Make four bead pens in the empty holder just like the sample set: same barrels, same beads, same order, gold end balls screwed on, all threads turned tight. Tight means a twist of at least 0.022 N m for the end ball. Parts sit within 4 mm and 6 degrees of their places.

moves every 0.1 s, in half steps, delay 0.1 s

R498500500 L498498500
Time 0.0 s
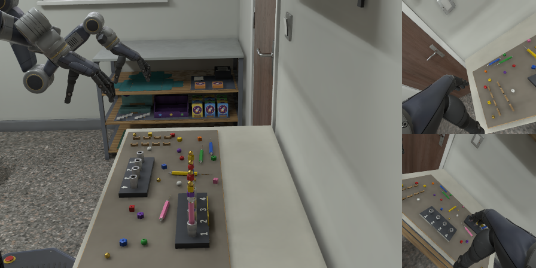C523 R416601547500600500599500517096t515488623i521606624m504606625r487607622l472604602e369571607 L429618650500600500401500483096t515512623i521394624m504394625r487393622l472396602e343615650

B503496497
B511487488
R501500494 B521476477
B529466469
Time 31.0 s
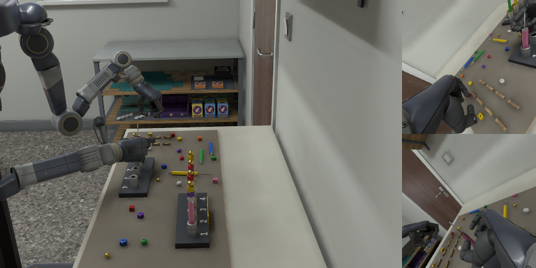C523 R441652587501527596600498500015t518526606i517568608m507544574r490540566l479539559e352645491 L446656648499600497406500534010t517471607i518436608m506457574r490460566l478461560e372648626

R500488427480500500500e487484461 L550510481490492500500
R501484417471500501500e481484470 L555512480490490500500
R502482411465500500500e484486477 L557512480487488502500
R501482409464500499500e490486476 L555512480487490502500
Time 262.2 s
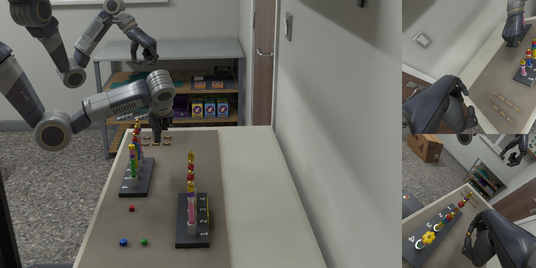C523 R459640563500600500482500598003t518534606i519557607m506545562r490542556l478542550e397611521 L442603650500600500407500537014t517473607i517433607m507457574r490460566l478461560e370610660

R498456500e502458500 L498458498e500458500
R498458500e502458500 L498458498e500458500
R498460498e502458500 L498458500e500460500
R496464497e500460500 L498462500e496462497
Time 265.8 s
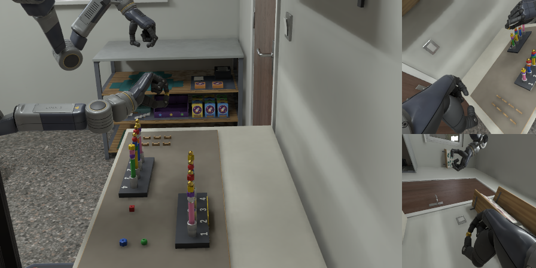C523 R471603558590531531501427569003t518534606i519557607m506545562r490542556l478542550e351607516 L442589650500600500407500537014t517473607i517433607m507457574r490460566l478461560e370596659

R499498471519530506500
R497504473517532509500
R495508473514532513500
R495512473513528517500
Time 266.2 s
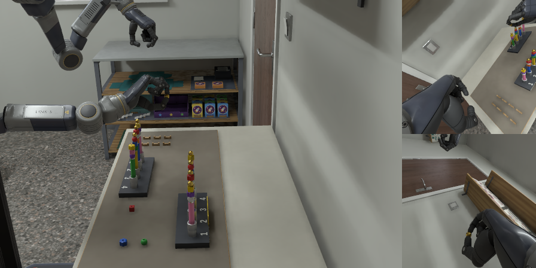C523 R471604552593534513521420556003t518534606i519557607m506545562r490542556l478542550e344606514 L442589650500600500407500537014t517473607i517433607m507457574r490460566l478461560e370596659

R495514473512526521500
R492518476512526525500
R488522477509524526500
R485524481507520528500
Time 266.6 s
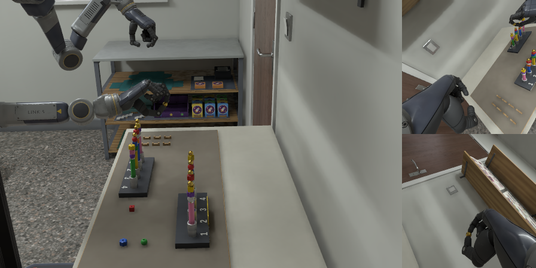C523 R470609546586550500546422543003t518534606i519557607m506545562r490542556l478542550e339605515 L442589650500600500407500537014t517473607i517433607m507457574r490460566l478461560e370596659

R485524485507518530500
R482526486506516532500
R480528488504512533500
R477530494504510535500
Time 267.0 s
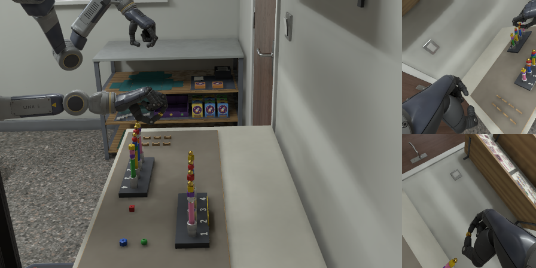C523 R466616543571570493568434533003t518534606i519557607m506545562r490542556l478542550e336604520 L442589650500600500407500537014t517473607i517433607m507457574r490460566l478461560e370596659

R474528495504508535500
R472528495503504537500
R470526498503500537500
R467526504501498537500
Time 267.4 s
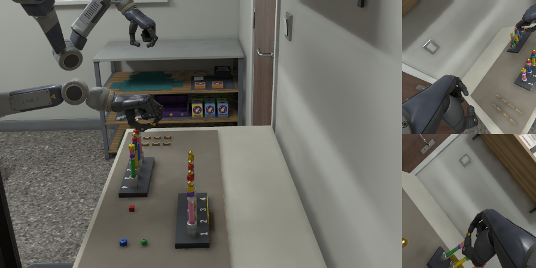C523 R459624543549587493585455529003t518534606i519557607m506545562r490542556l478542550e338604520 L442589650500600500407500537014t517473607i517433607m507457574r490460566l478461560e370596659

R467524504501494537500
R466520506504492535500
R464520507504490535500
R464520509502488535500
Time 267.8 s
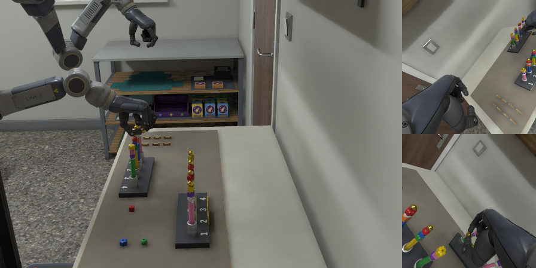C523 R451629545524597497592479533003t518534606i519557607m506545562r490542556l478542550e343606518 L442589650500600500407500537014t517473607i517433607m507457574r490460566l478461560e370596659

R464516509502488533500
R468514508503488527500
R475514505502490521500
R483512503502494513500
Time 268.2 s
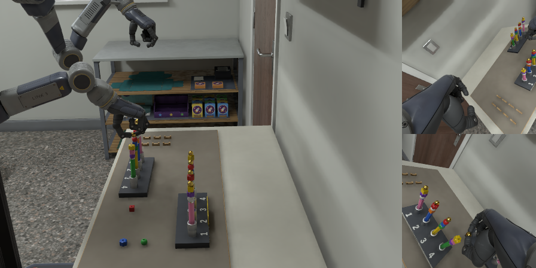C523 R443633547503600499591497541003t518534606i519557607m506545562r490542556l478542550e348606517 L442589650500600500407500537014t517473607i517433607m507457574r490460566l478461560e370596659

R492508500503496507500
R494506499501498504500
hold
hold
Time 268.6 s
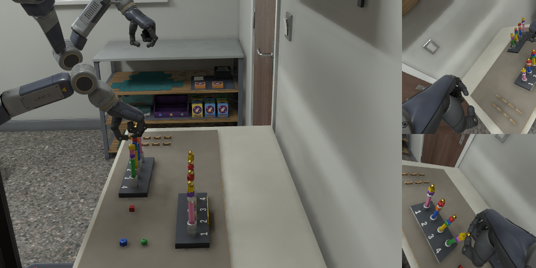C523 R442634547500600500590500543003t518534606i519557607m506545562r490542556l478542550e348607516 L442589650500600500407500537014t517473607i517433607m507457574r490460566l478461560e370596659

hold
R500500500
R500504500
R500508500
R500512500
R500514500
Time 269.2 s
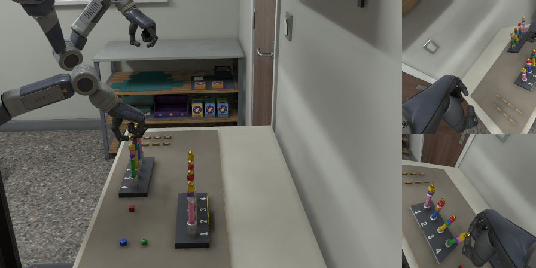C523 R443636548500600500590500543003t518534606i519557607m506545562r490542556l478542550e348607516 L442589650500600500407500537014t517473607i517433607m507457574r490460566l478461560e370596659

R500512500
R498508500
R498506498
hold
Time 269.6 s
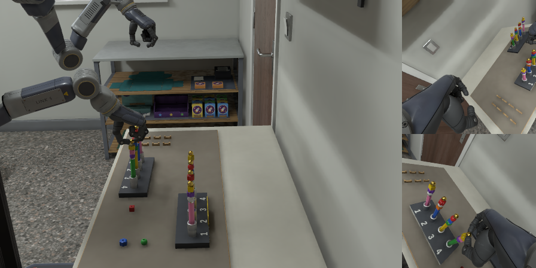C523 R443638548500600500590500543003t518534606i519557607m506545562r490542556l478542550e348606517 L442589650500600500407500537014t517473607i517433607m507457574r490460566l478461560e370596659

R498500498
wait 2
Lt500501501i500499503m500500501
Lt501506509i499491511m499499512
Lt500519516i501477517m498490532
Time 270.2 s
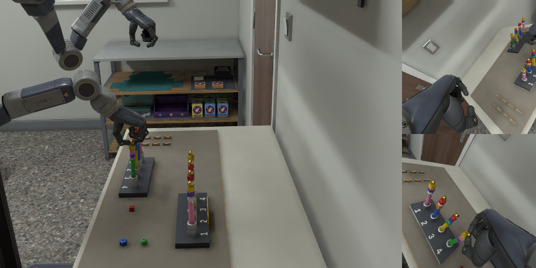C523 R443639548500600500590500543002t518534606i519557608m506545562r490542556l478542550e348606517 L442589650500600500407500537015t517474607i517432609m507457575r490460566l478461560e370596659

Lt499530516i503468514m499461547
Lt499531508i506473505m500440538
Lt498520501i506486499m501454519
Li504494499m502473503
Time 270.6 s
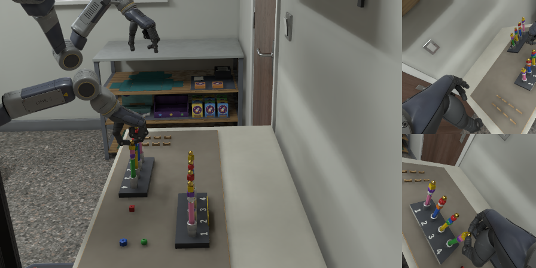C523 R443639548500600500590500543002t518534606i519557608m506545562r490542556l478542550e348606517 L442589650500600500407500537086t517506624i521398625m505412625r490460566l478461560e370596659

Lt498504499m501489500
hold
Rt500503499i500497499r500501500 Lm500496500
Rt500501500i500499500r500501500
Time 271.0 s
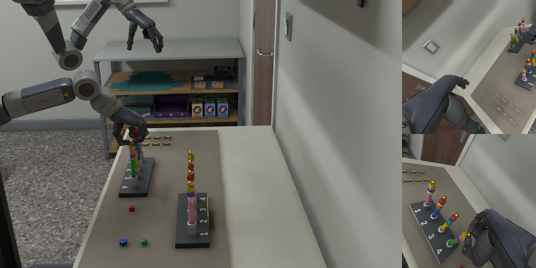C523 R443639548500600500590500543003t518534606i518558608m506545562r490542556l478542550e348606517 L442589650500600500407500537096t515512623i524394624m506394626r490460566l478461560e370596659

Rt500499500i500501500r500499500
Rt500497500i500503500r500499500
Rt500496501i500504499
Rt499493500i499507499m500499502r500500501l500499501
Rt500494501i499507500m500499506r500499504l500499503
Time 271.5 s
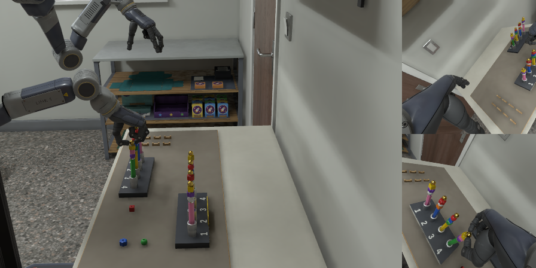C523 R443639548500600500590500543009t518529607i518562607m506545563r490542556l478542551e348606517 L442589650500600500407500537096t515512623i524394624m506394625r490460566l478461560e370596659

Rt499497499l500499503
Rt500499500m500500506r500499507l501498506
Rm500500506l500499504
Rl500500502
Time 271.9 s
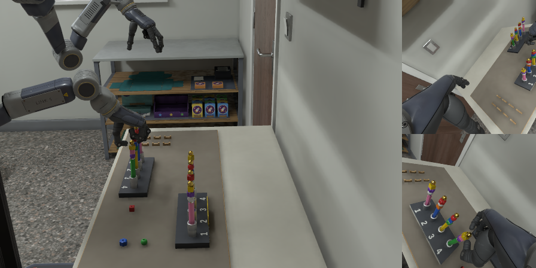C523 R443639548500600500590500543015t517526606i517567608m506544570r490540563l478539556e348606517 L442589650500600500407500537096t515512623i524394624m506394625r490460566l478461560e370596659

Rm500500504r500500502l500500502
R498496500r500500502
R498490500
R498484498l501500502
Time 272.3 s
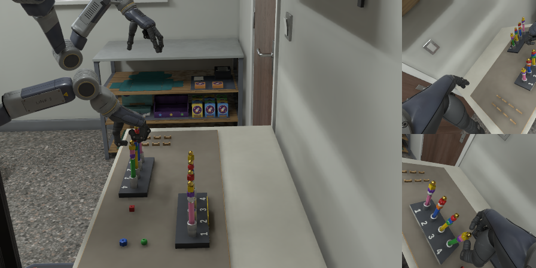C523 R443638548500600500590500543015t517526607i517568608m506544574r490540566l478539558e348607517 L442589650500600500407500537096t515512623i524394624m506394625r490460566l478461560e370596659

R498482498
R498486500
R498492500
hold
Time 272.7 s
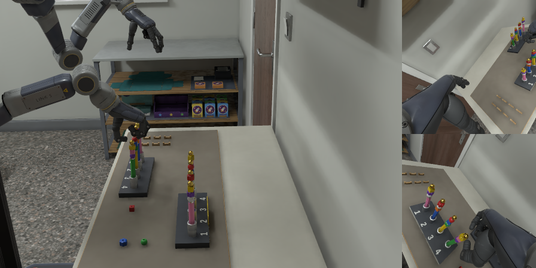C523 R443635548500600500590500543015t517526607i517568608m506544574r490540566l479539560e349607516 L442589650500600500407500537096t515512623i524394624m506394625r490460566l478461560e370596659

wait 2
Rt500499502i500502503m500500502
Rt501492510i499511512m499501515
Rt501480517i501525517m499519539
Rt500470515i505533512m499543547
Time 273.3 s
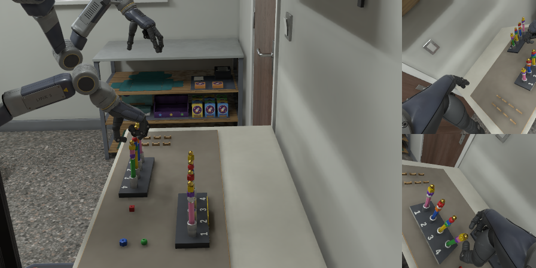C523 R443635548500600500590500543029t518518616i516580620m505545591r490540566l479539560e349607516 L442589650500600500407500537096t515512623i524394624m506394625r490460566l478461560e370596659

Rt498470507i504525504m500553535
Rt498481500i503513499m501541513
Rt498491498i503504499m501525501
Rm501513499
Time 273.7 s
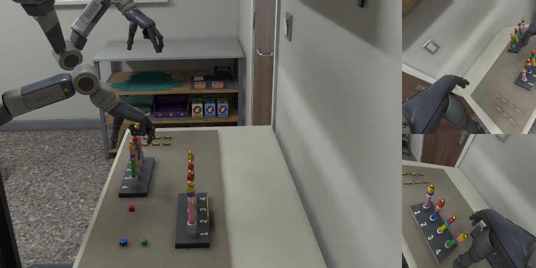C523 R443635548500600500590500543096t516489623i521605624m506599625r490540566l479539560e349607516 L442589650500600500407500537096t515512623i524394624m506394625r490460566l478461560e370596659

hold
hold
hold
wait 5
R496490497t499513502i500488502m500492501 L498504491500498498500t500489502i500510502m500507500
